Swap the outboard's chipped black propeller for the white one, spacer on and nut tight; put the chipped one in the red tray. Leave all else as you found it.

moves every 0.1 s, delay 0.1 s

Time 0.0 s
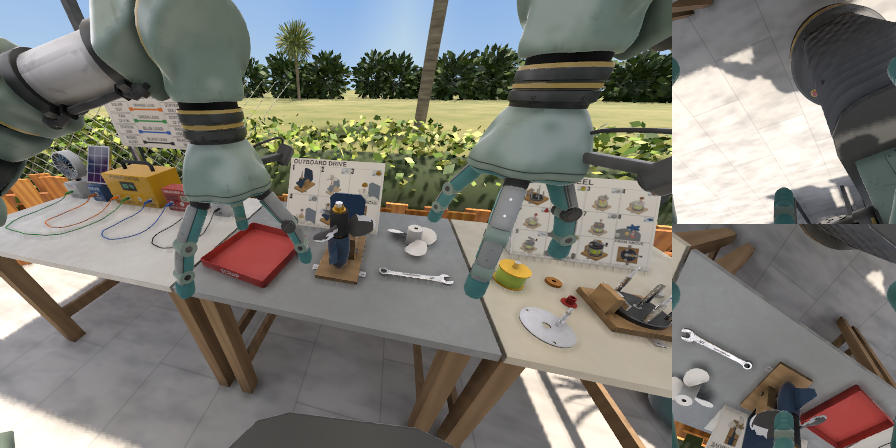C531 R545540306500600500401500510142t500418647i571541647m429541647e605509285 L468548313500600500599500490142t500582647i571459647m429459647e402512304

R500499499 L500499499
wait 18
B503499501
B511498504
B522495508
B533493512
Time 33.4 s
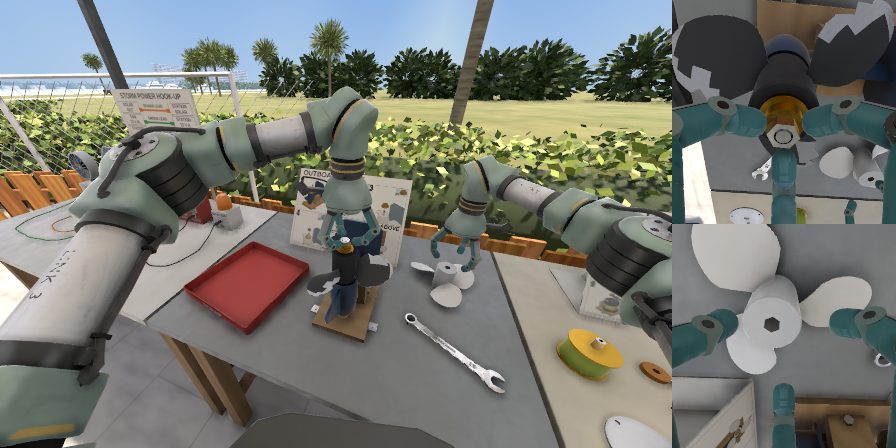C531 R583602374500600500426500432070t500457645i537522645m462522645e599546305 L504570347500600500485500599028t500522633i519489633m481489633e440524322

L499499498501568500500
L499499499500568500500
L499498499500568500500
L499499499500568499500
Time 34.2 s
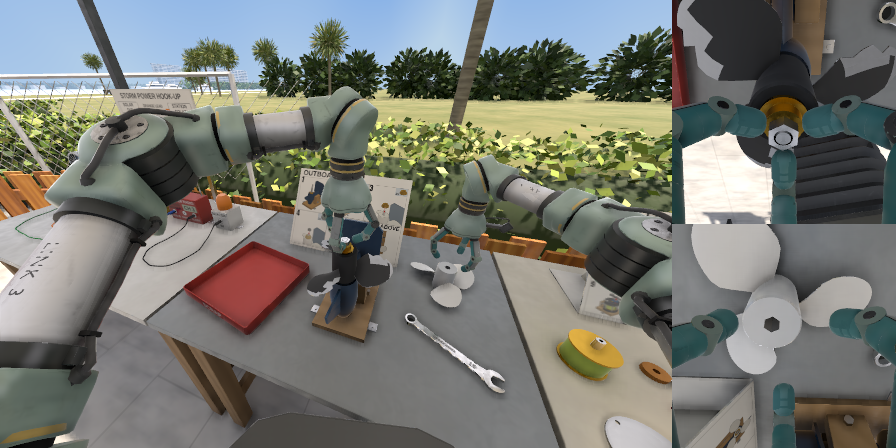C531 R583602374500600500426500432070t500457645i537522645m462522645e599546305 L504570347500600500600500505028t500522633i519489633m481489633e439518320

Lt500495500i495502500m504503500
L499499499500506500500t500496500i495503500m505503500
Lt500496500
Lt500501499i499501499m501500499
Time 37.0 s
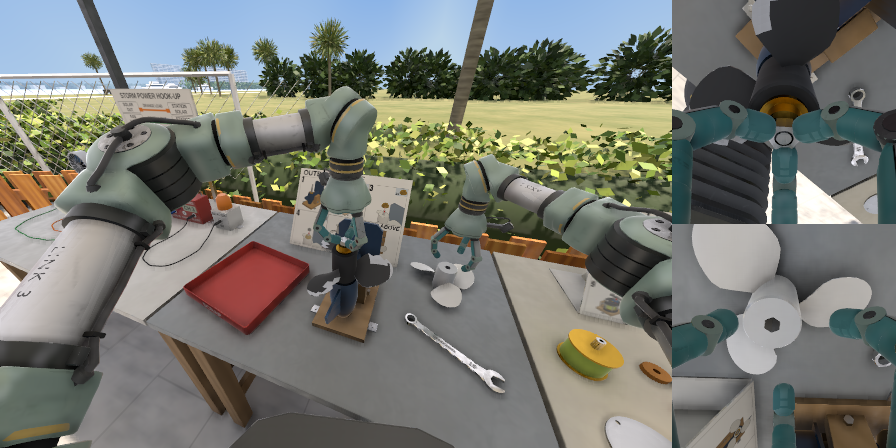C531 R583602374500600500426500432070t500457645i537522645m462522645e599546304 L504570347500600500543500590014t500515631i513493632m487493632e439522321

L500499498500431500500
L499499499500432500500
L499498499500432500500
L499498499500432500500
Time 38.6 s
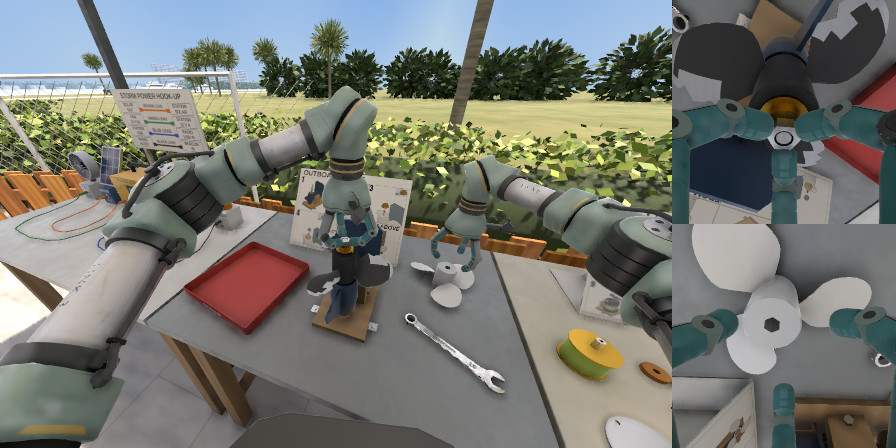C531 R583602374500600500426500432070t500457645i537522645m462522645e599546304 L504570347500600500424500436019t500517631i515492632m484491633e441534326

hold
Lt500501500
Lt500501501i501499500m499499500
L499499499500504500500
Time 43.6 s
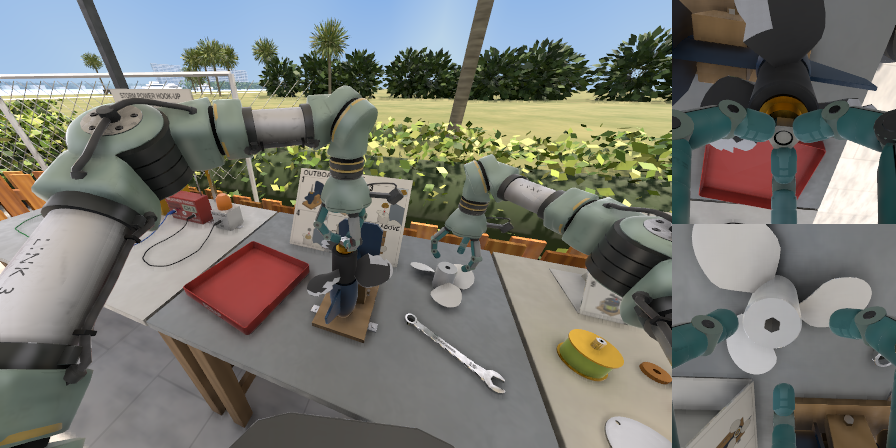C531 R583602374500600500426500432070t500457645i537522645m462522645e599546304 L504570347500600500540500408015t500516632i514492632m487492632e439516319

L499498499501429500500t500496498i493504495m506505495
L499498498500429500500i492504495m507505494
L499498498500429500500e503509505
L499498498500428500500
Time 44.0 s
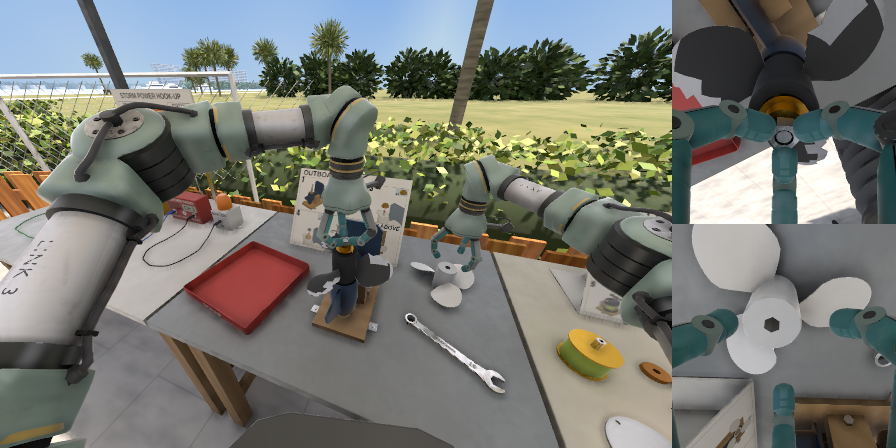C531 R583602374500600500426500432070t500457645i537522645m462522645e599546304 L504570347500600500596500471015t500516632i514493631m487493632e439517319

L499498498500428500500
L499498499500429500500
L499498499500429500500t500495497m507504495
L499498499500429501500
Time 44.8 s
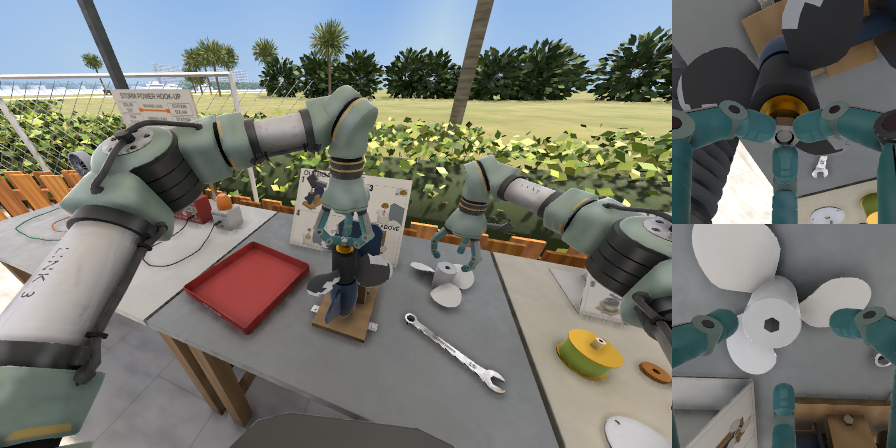C531 R583602374500600500426500432070t500457645i537522645m462522645e599546304 L504570347500600500511500599014t500516632i513493631m487493631e439523322

L499499498500429500500
L499498498500428500500
L499499499500429500500
L499499499500429500500
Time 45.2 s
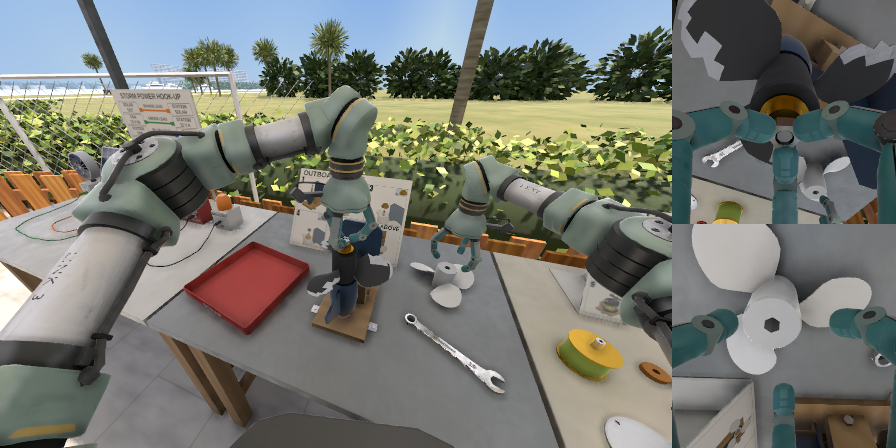C531 R583602374500600500426500432070t500457645i537522645m462522645e599546304 L504570347500600500431500573014t500515632i513493631m486493631e439526323

L499499498500429500500e505515505
L498499498500429500500
L498499498499429500500
L498498498499433500500t500497498i495504496m506503496
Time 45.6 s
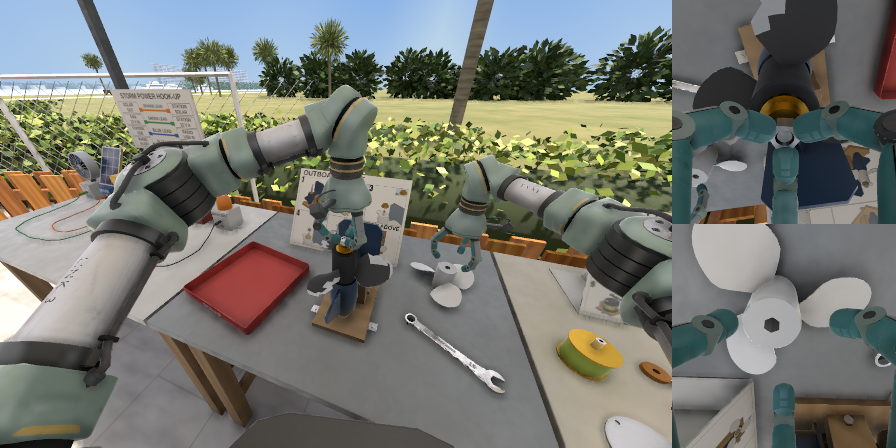C531 R583602374500600500426500432070t500457645i537522645m462522645e599546304 L504569347500600500400500494014t500515632i513493631m486493631e440530325

L499498498500453500500t500499500i498502499m502501499
L499499498500476500500t500501500i501500500m499500500
Lt500502500i502499500m498499500
L499499498500499500500t500504500i503498500m497499500
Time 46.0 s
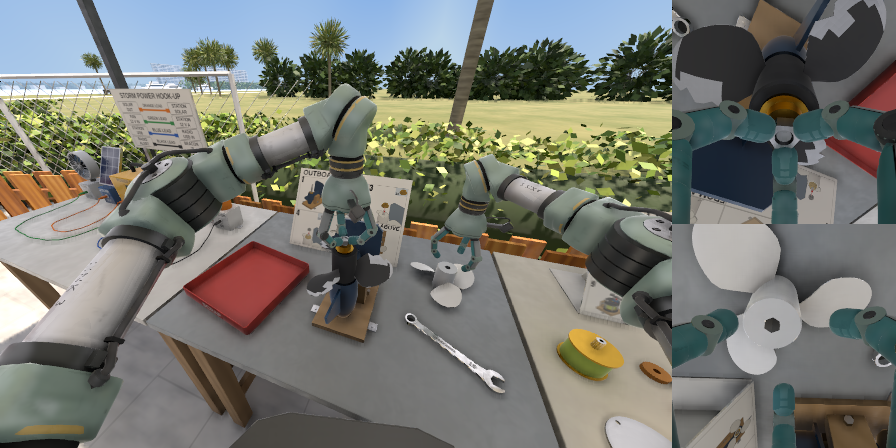C531 R583602374500600500426500432070t500457645i537522645m462522645e599546304 L504569347500600500423500437016t500516632i514492632m486492632e441533325

L499499499t500505500i503498500m497499500
Lm497499500
Li502499500
Li502499500m499499500
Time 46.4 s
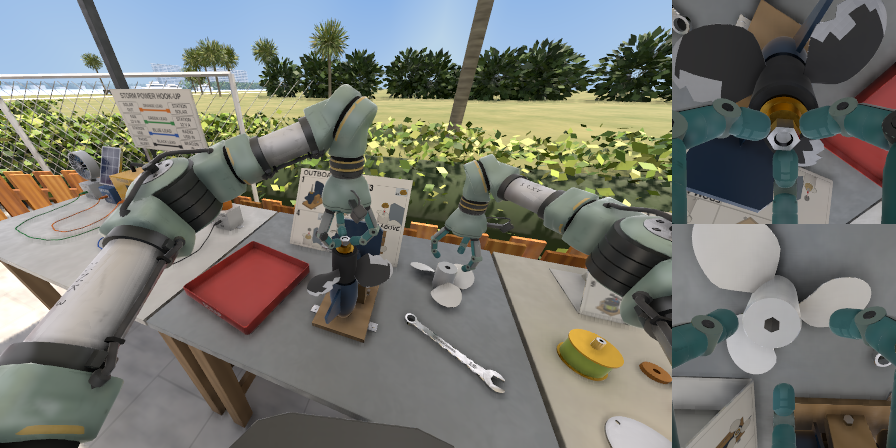C531 R583601374500600500426500432070t500457645i537522645m462522645e599546304 L504569347500600500423500436024t500521632i517490632m482491632e441533326

Lm499499500
L499499499500504500500i501499501
L499499499500524500500m500499501
L499498499500547500500
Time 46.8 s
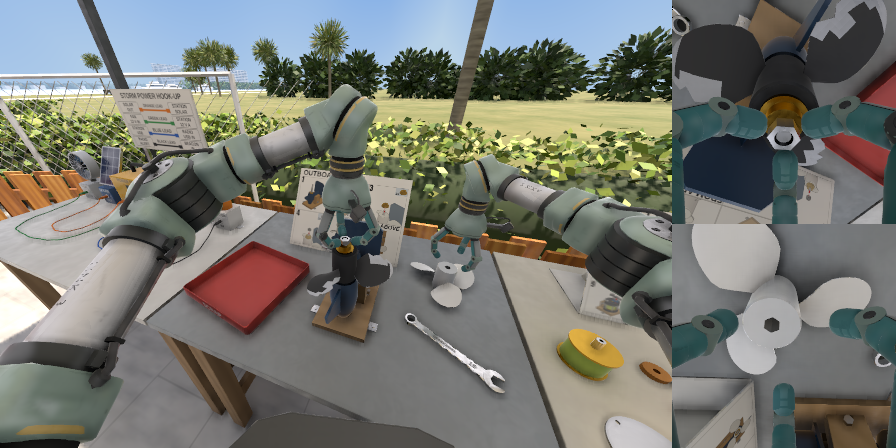C531 R583602374500600500426500432070t500457645i537522645m462522645e599546304 L504569347500600500421500438027t500522632i518489632m481490632e441533326

L498498498500564500500
L498498498500570499500e498491497
L499499498500571499500
L499499499500571499500
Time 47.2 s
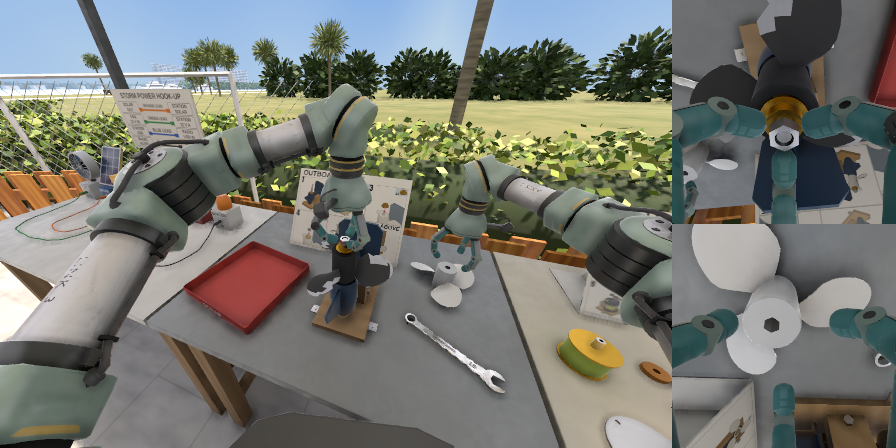C531 R583601374500600500426500432070t500457645i537522645m462522645e599546305 L504569347500600500400500509027t500522632i519489633m481489633e440529324

L499499500501571500500
L499499499500571500500
L499498499500571500500
L499498498500571500500
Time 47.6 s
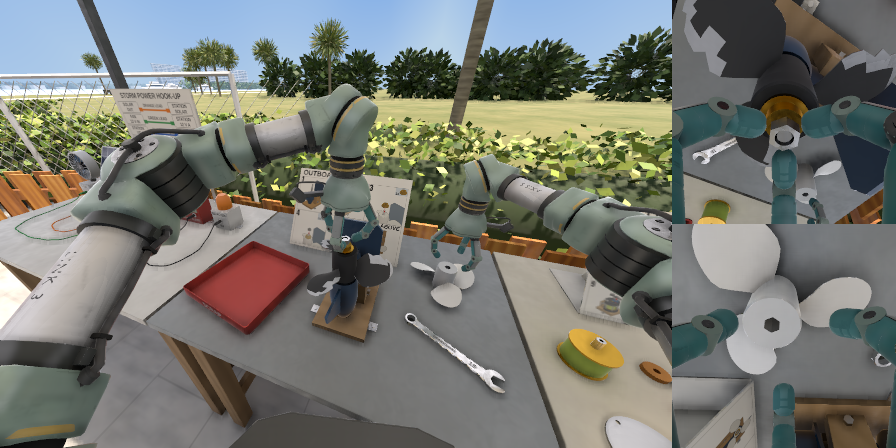C531 R583601374500600500426500432070t500457645i537522645m462522645e599546304 L504569347500600500442500582027t500522632i519489633m481489633e440525323

L499498499500572499500
L499499499500572499500e501496499
L499499499500571499500
L499499499500571500500
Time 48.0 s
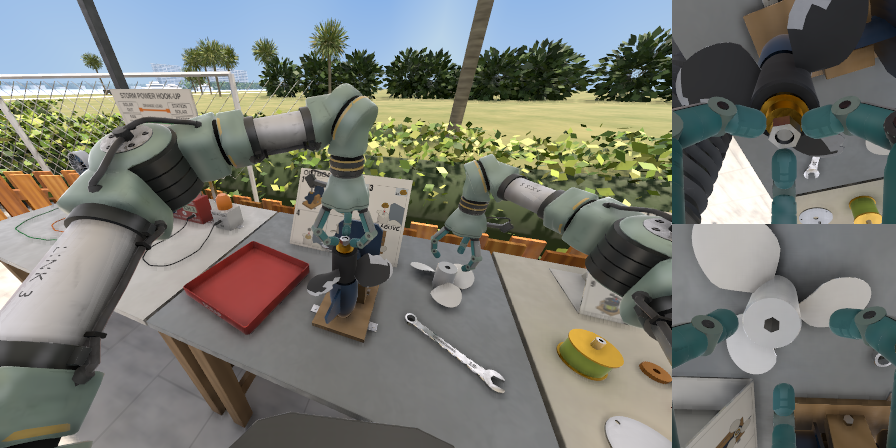C531 R583602374500600500426500432070t500457645i537522645m462522645e599546305 L504569347500600500526500597027t500522632i519489633m481489633e439522321

L498499498500571500500
L499499499500571500500
L499498499500571499500
L499499499500571499500
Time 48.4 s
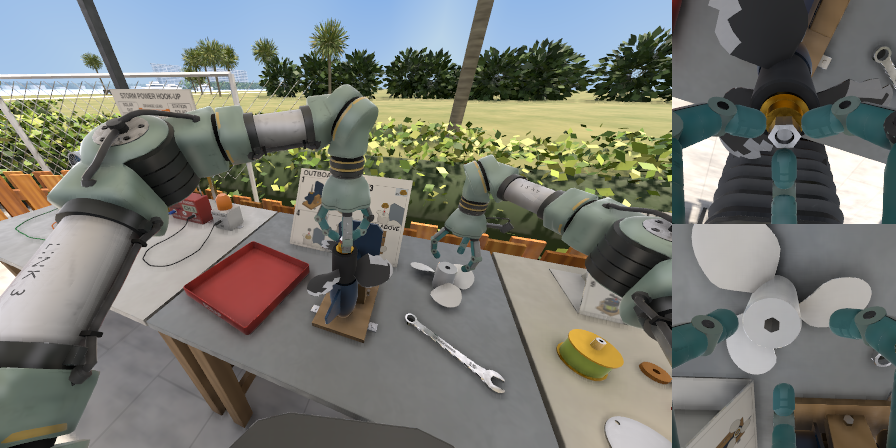C531 R583602374500600500426500432070t500457645i537522645m462522645e599546305 L504569347500600500591501542027t500522632i519489633m481489633e439519320

L499499498500571499500
L499499499501571499500
L499498499500571500500
L498499499500571500500
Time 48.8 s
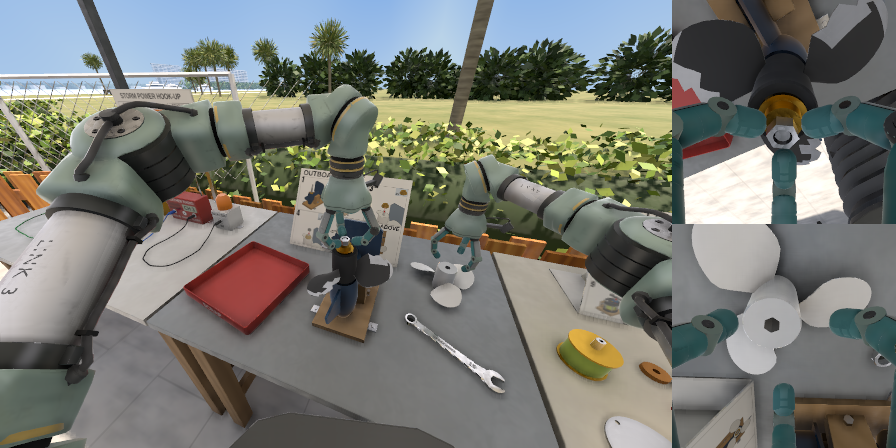C531 R583602374500600500426500432070t500457645i537522645m462522645e599546304 L504569347500600500591500458027t500522632i519489633m481489633e439517319

L499498498500572500500
L499499499500568499500t500496501i496502500m504502500
L499499499500547499500t500495501i496503500m505503500
L499499499500524500500i496503500
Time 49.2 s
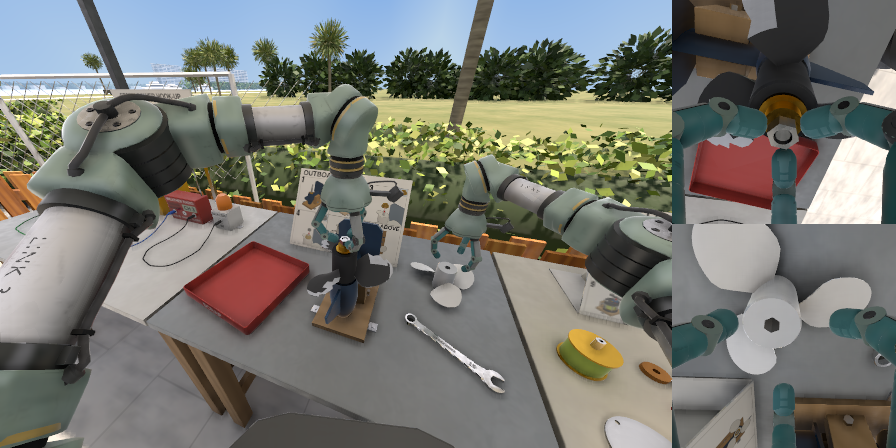C531 R583602374500600500426500432070t500457645i537522645m462522645e599546305 L504569347500600500528500404024t500520633i517490633m483490633e440515318

Lt500496500i496503500m505503500
Lt500496500i496502500
Lt500500499i498501498m503501498
Lt500498497i495503496m506503495
Lt500495495i491505493m509505492
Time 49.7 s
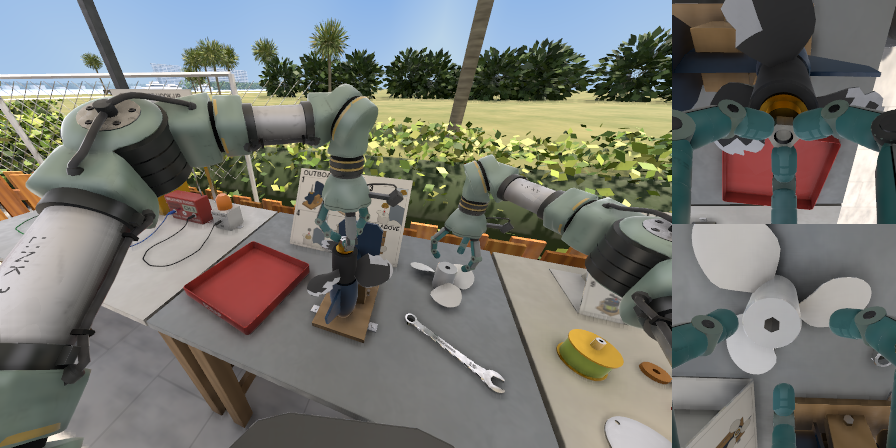C531 R583602374500600500426500432070t500457645i537522645m462522645e599546305 L504569347500600500517500401016t500516633i514492634m486492634e440514318

hold
Lm508505494
hold
hold
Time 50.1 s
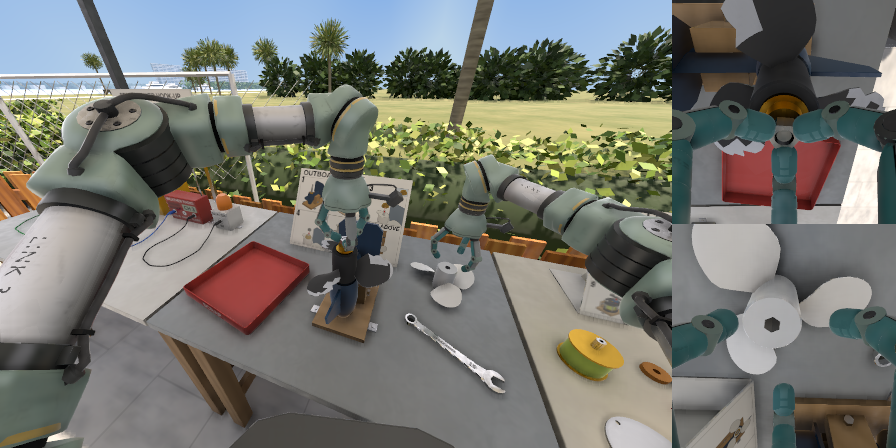C531 R583602374500600500426500432070t500457645i537522645m462522645e599546304 L504569347500600500517500401014t500516631i513492632m487493632e440515318

L499498498500476500500e501507503
L499498498500453500500
L499498498500435500500
L499498498500432500500
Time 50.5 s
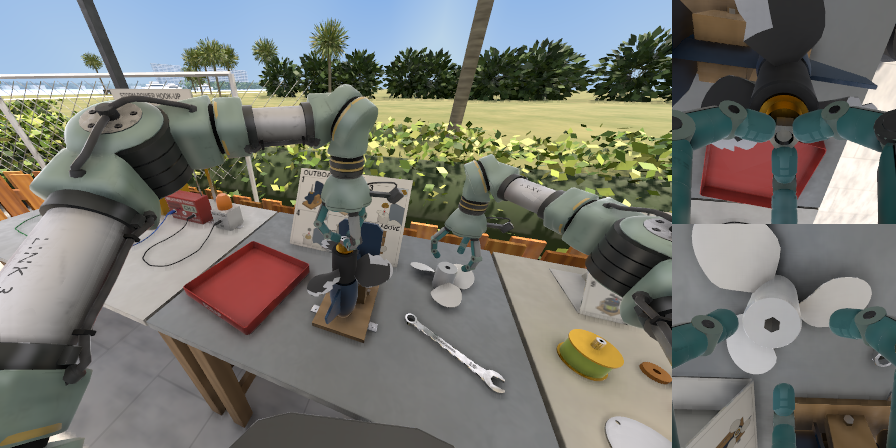C531 R583602374500600500426500432070t500457645i537522645m462522645e599546304 L504569347500600500540500408014t500515631i513492632m487493632e440516318

L499498498501431500500
L499498498500431500500
L499498498500431500500
L499498499500431500500
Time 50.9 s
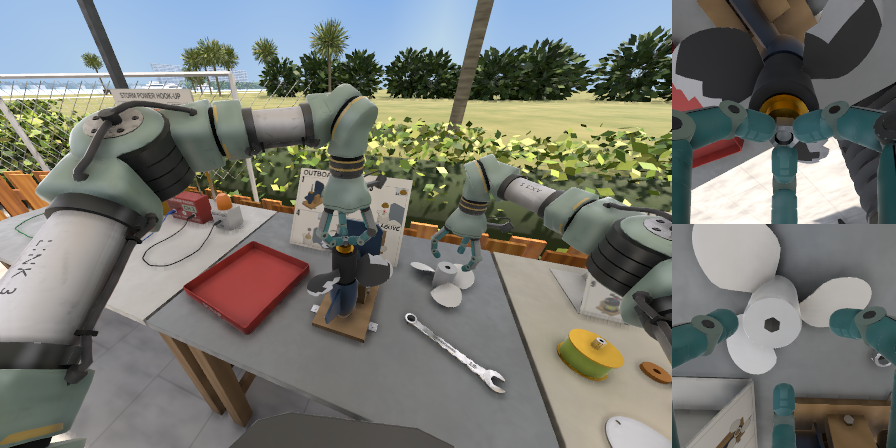C531 R583601374500600500426500432070t500457645i537522645m462522645e599546304 L504569347500600500595500468014t500515631i513492632m487493632e439517319

L499498498500431500500e502509505
L499498498500431500500
L499498499500431500500
L499498499500431501500
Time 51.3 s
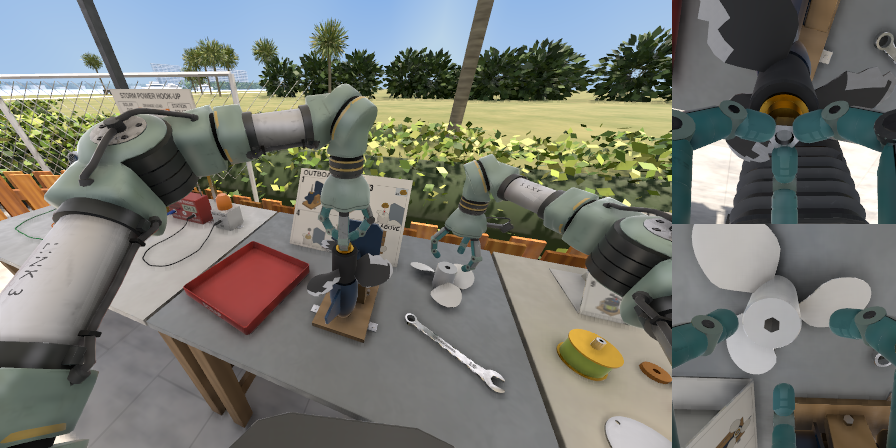C531 R583602374500600500426500432070t500457645i537522645m462522645e599546304 L504569347500600500587500549014t500516631i513493632m487493632e439519320

L499498499500431501500
L499498499500431500500
L499499499500431500500e502512505
L499499499500431500500
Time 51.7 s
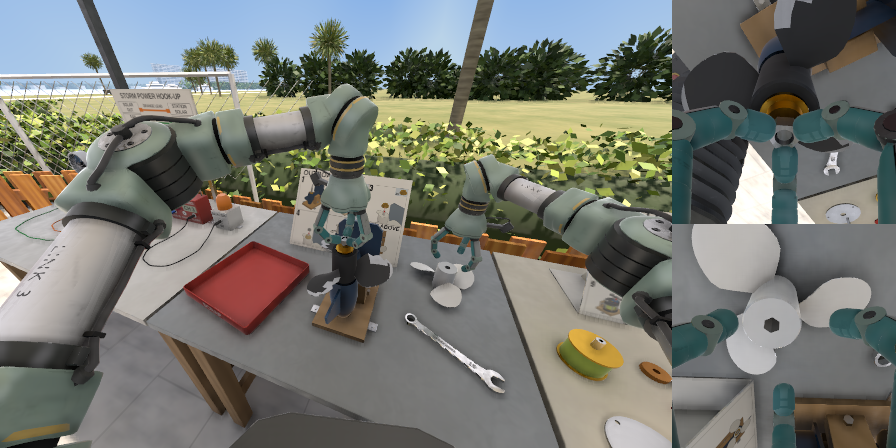C531 R583602374500600500426500432070t500457645i537522645m462522645e599546304 L504569347500600500521500598014t500516631i513493632m487493632e439521321

L499499499500431500500
L499498498500431500500
L498498498500431500500
L498498498500431500500
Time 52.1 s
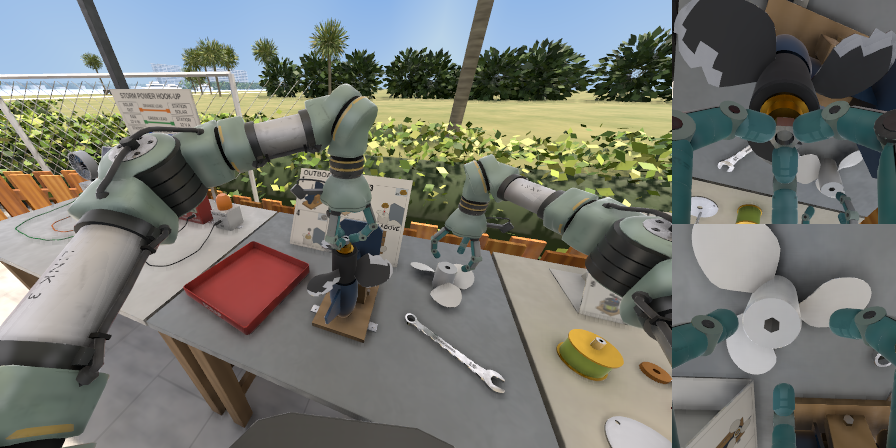C531 R583602374500600500426500432070t500457645i537522645m462522645e599546304 L504569347500600500441500581014t500516631i513493632m487493632e439525323

L499499498500431500500e504514505
L498499498500435500500
L498499498500455500500t500496498i493505494m509504494
L499499499500477500500
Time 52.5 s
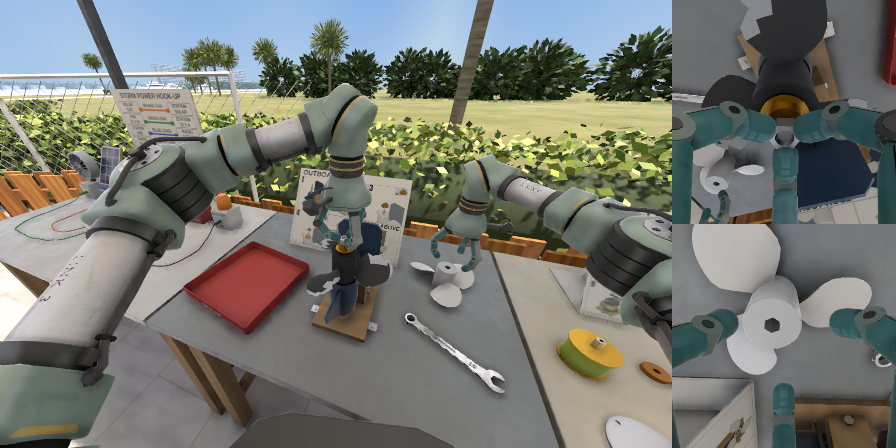C531 R583601374500600500426500432070t500457645i537522645m462522645e599546304 L504569347500600500400500510014t500516631i513492632m487493632e440529324

hold
hold
hold
hold
hold
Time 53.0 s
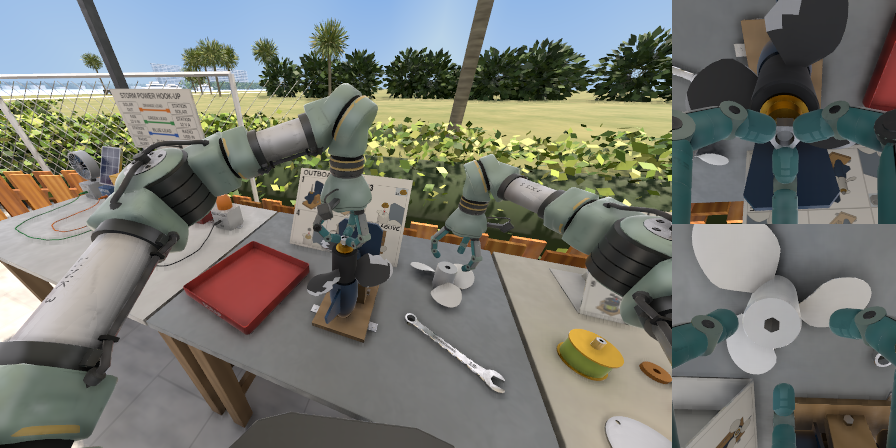C531 R583601374500600500426500432070t500457645i537522645m462522645e599546304 L504569347500600500401500490014t500516632i513493631m487493632e440530324

hold
L498499499
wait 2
L498496498
L498493498
L498490498
L499487499
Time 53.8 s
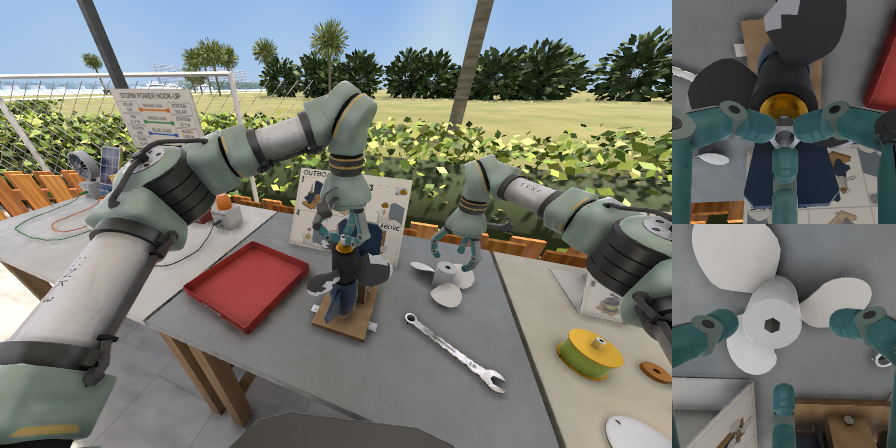C531 R583601374500600500426500432070t500457645i537522645m462522645e599546304 L504568347500600500401500490014t500516632i513493631m487493632e440529324

L499483499
L499481499
L499485499
hold
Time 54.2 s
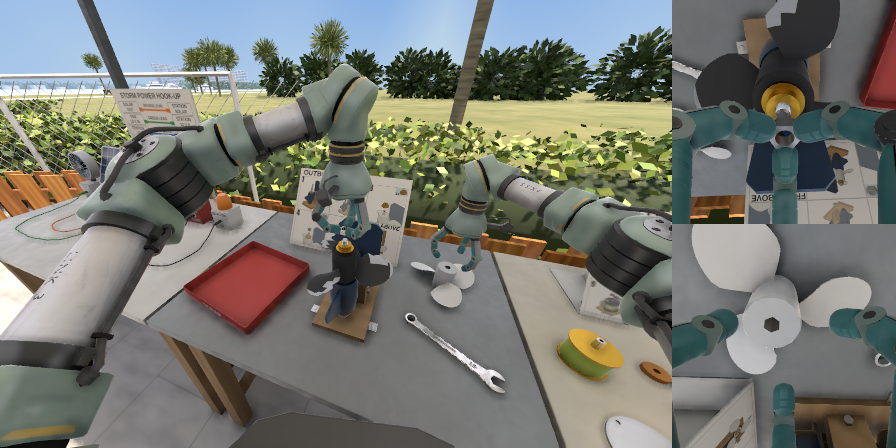C531 R583601374500600500426500432070t500457645i537522645m462522645e599546304 L504562347500600500401500490014t500516632i513493631m487493632e441525323

hold
hold
L506494489500504500500
L513490478500508500500
L524491463500515500500
